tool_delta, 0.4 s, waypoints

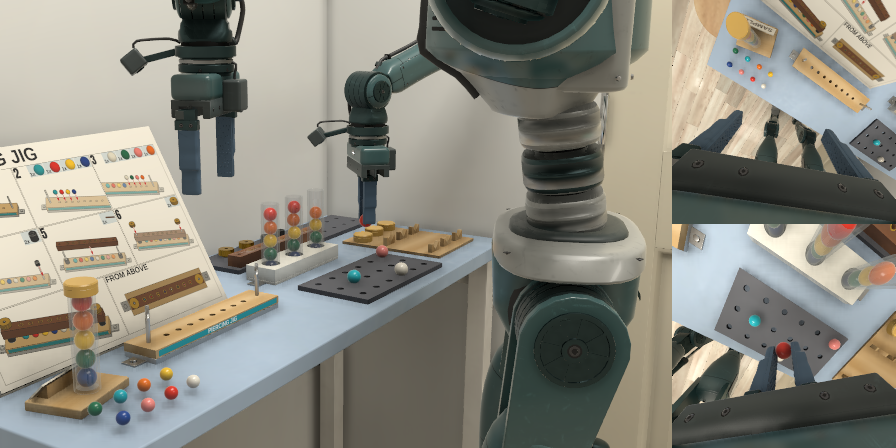R 53 322 1443, 0 100 -1, -20 1 98, 20. L -150 181 1029, 0 100 0, 20 0 98, 110. Base. Camera 431, 0 23 97, 100 0 0

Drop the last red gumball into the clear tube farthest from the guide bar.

R537573447499500500497 L500500500 B500500500
